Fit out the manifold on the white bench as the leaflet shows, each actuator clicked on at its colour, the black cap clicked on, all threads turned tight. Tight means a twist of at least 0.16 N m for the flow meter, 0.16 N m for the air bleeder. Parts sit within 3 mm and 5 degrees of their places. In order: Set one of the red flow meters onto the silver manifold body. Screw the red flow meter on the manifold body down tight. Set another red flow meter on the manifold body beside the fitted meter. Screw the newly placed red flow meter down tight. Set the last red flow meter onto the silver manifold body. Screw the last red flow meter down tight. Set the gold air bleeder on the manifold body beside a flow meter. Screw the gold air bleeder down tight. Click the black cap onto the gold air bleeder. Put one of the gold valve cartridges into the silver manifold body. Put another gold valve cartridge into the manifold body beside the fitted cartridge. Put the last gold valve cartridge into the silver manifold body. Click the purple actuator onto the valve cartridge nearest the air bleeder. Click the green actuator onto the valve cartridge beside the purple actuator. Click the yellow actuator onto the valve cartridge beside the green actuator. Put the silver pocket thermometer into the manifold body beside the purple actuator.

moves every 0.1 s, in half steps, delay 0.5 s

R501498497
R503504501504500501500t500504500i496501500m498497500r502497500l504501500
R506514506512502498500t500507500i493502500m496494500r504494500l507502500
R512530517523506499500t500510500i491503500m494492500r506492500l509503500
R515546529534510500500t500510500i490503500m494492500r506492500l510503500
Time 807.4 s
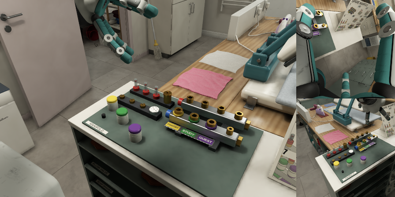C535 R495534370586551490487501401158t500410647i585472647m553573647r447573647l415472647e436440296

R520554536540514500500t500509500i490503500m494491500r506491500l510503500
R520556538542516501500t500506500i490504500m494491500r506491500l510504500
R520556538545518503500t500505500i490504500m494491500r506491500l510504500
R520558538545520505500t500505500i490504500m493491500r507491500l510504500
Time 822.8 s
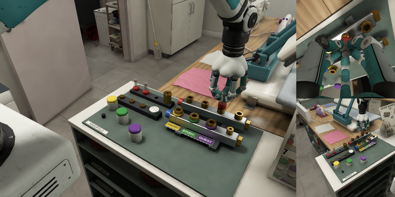C535 R559603401500600500455500411023t500480646i519494645m512516646r488516646l482494646e494485346

R499498498500392500500
R499498498500392500500
R499498498500392500500
R499498498500392500500
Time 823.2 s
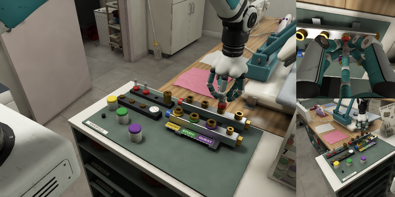C535 R559603401500600500530500405024t500480646i520494646m512516646r488516646l480494647e494485346

R499498498500392500500
R499498498500392500500
R499498498500392500500
R497498499500392500500
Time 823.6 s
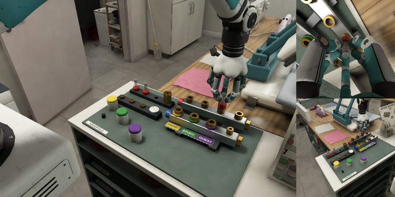C535 R559603401500600500589500455025t500480646i520493647m512516646r488516646l480494647e494485346

R497498499500392500500
R499498498500392500500
R499498498500392500500
R499498496500392500500
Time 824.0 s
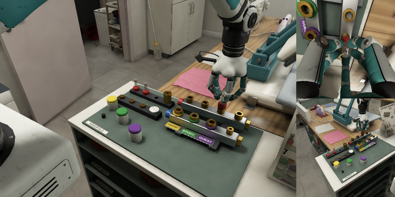C535 R559603401500600500594500533025t500480646i520493647m512516646r488516646l480494647e494485346

R499498498500392500500
R499498498499392498500
R497498499499392498500
R497498499500392500500
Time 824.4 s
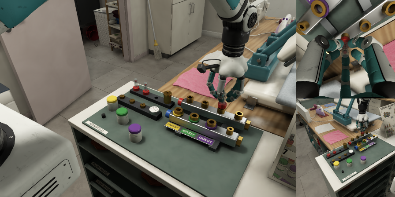C535 R559603401500600500542500591025t500480646i520493647m512516646r488516646l480494647e494485346

R499498498500392500500
R499500498500392500500t500502500i498501500m499499500r501499500l503501500
R499498498500392500500t500504500i495502500m497496500r503497500l505502500
R499498498500392500500t500504500
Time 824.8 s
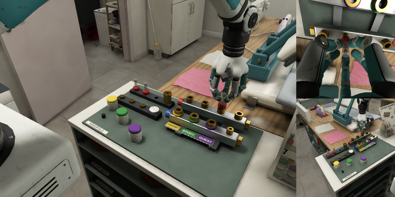C535 R559603401500600500465500594025t500480646i520493647m512516646r488516646l480494647e494485346

R499498498500392500500t500504500i495502500r503496500l505502500
R497498497500394500500t500504500i495502500m497496500r502496500l506502500
R497498497500428500500t500504500i495501499r502496500
R499500498500470500500t500502499i495501497m498497498r502497498l505501497
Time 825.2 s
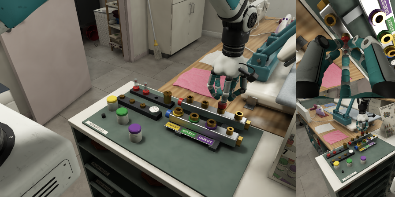C535 R559603401500600500408500540023t500481646i519494647m512516646r488516646l481494647e494485346

R499504498t500512493i482505488m490486489r510486489l518506487
R499504498500502500500t500520486i472508478m484477479r517477479l529510477
R499502498502536499500t500520486i471508478m484477479r517478479l529510477
R499500498502578499500t500521485i470508476m484476477r517476477l530511475
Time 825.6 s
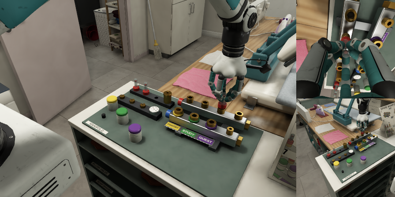C535 R559603401500600500406500465014t500485647i514496647m509512647r491512647l487496648e494485346

R499500498500604500500t500521485i469509475m483475476r518475476l531511474
R497500499500608500500t500522484i468509473m482474475r518474475l532511472
R497500499500608500500t500523483i467509472m482474474r519474474l533511471
R497500499500608500500
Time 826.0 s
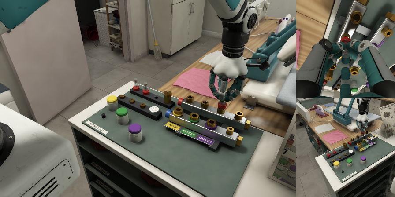C535 R559604401500600500407500462009t500488645i512497646m507510645r493510645l488496646e494485346

R497500499500610500500
R497500499500610500500m482473474r519473473l533511470
R499500498500608500500
R499500498500608500500
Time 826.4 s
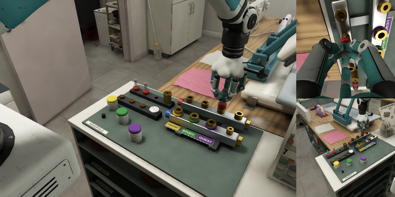C535 R559604401500600500406500535008t500488645i512497645m507510645r493510645l489496646e494485346

R497500499500608500500i466509471m481473473
R497500499502608499500
R497500499502608499500
R497500499500608500500
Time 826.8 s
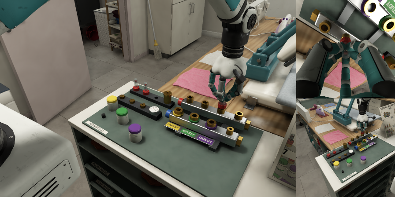C535 R559604401500600500460500592008t500488645i512497645m507510645r493510645l489497646e494485346

R499500498501608502500
R499500498500608500500
R497500499500610500500
R497500499502610499500
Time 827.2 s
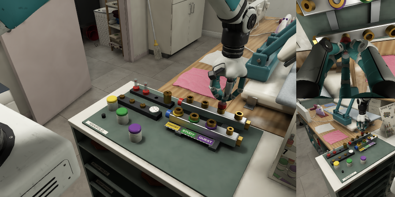C535 R559604401500600500528500596008t500488645i512497645m507510645r493510645l489497646e494485346

R497500499502608499500
R499500498500608500500
R499500498500608500500
R497500499500608500500
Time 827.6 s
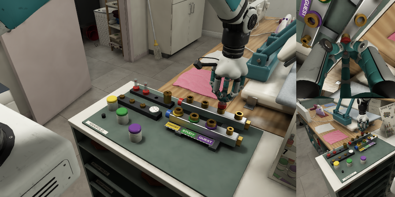C535 R559604401500600499593500538008t500488645i512497645m507510645r493510645l489497646e494486346

R497500499500608500500
R499500498500608500500
R499500498500608500500
R499500498500610500500
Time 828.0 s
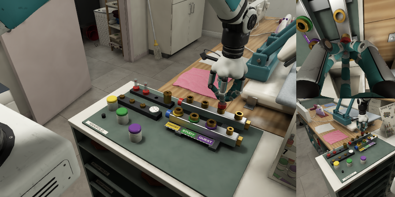C535 R559604401500600500595500469008t500488645i512497645m507510645r493510645l489497646e494486346

R497500499500610500500
R497500499499608498500t500524482i466508471m482473473l534512469
R497498499499594498500t500516489i476505483m487481484r513481484l524508482
R499496498500556500500t500504498i494501497m497495497r503495497l506502497
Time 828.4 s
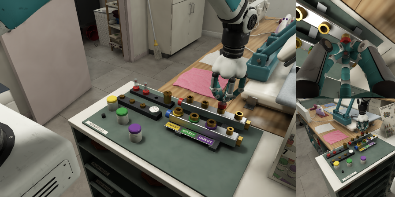C535 R559604401500600500535500406008t500488645i512497645m507510645r493510645l489497646e494486346

R499494498t500499500i500501500m500501500r499500500l499500500
R499494498i501500500
Rt500500499m500500499r500500499l500500499
Rt500500499i500500499m500500499r500500499l500500499
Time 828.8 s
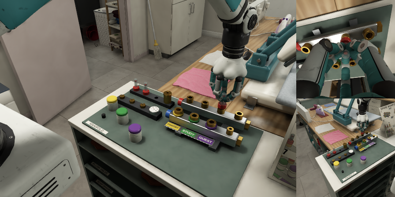C535 R559604401500600500458500409008t500488645i512497645m507510645r493510645l489497646e494486346

Rt500497499i502499499m502502499r498502499l497499499
Rt500496499i503499499m502503499r498503499
R497496499502484499500t500497500
R497498499500444500500i503499501m501502501r499502501l497499501
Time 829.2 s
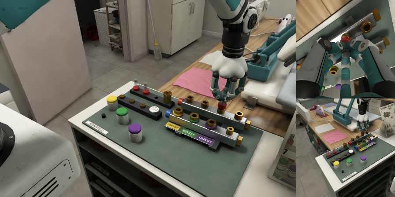C535 R559604401500600500444500417013t500485645i514497646m508512645r492512646l486496646e494485346

R499498498500410500500t500499502i503498501m501501502r499502502l497499501
R499498498500398500500t500498502m501501502r499502502
R499498498500396500500m501501501r499501501
R499498498500394500500l499499500
R499498498500394500500
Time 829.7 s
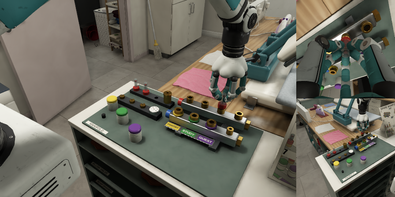C535 R559604401500600500453500412020t500482645i517496645m510515644r490514644l484495645e494485346

R499498498500394500500
R499498498500396500500
R499498498500396500500
R499498496500394500500
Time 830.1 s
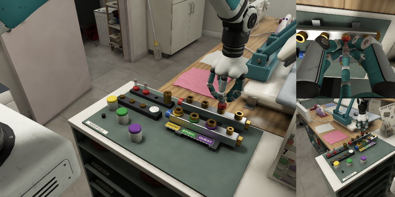C535 R559604401500600500526500403023t500480647i519494646m511516646r489516646l481494646e494485346

R497498499500394500500
R499498498500394500500
R499498498500396500500
R499498498501396502500
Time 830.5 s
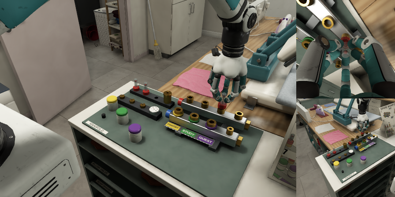C535 R559604401500600500581500441024t500480647i519494646m511516646r489516646l481494646e494485346

R497498499500394500500
R499498498500394500500
R499498498500394500500
R499500498500396500500
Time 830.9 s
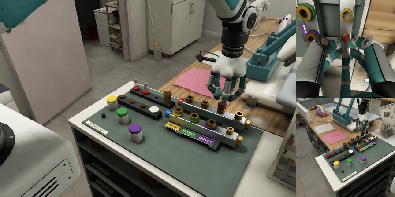C535 R559604401500600500599500515024t500480647i519494646m511516646r489516646l481494646e494485346

R497498499500396500500
R497498499500394500500
R499498498500394500500
R499498498500396500500
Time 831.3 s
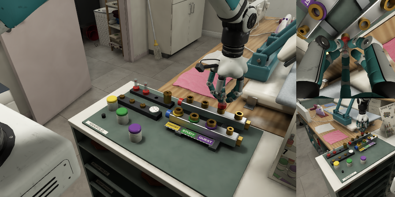C535 R559603401500600500560500580024t500480647i519494646m511516646r489516646l481494646e494485346

R499498498500396500500
R499498498500394500500
R499498496500394500500t500502500i499500500m499499500r501499500l501501500
R497498497500394500500t500505500i496501500m498496500r503496500l505502500
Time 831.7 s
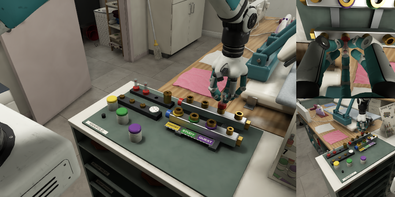C535 R559604401500600500477500597024t500480647i519494646m511516646r489516646l481494646e494485346

R497498499502394499500t500505500i492502500l508503500
R499498498502396499500t500505500i496501500m497496500r503496500l504501500
R499498498500400500500t500505500i495502500m497496500r503496500l505501500
R499498498500434500500t500502500i496501500m497496500l501500500
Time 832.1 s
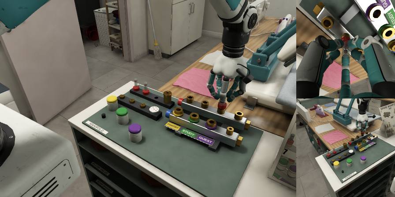C535 R559604401500600500415500553024t500480647i519494646m511516646r489516646l481494646e494485346

R497500499500474500500t500509495i488504493m493490493r507490493l513505493
R497502499t500517488i476507482m486480482r515480482l524509482
R497504499500504500500t500516489i479506484m488482484r514483484l522508484
R499502498500540500500t500512492i483505488m491486489r511487488l517507488
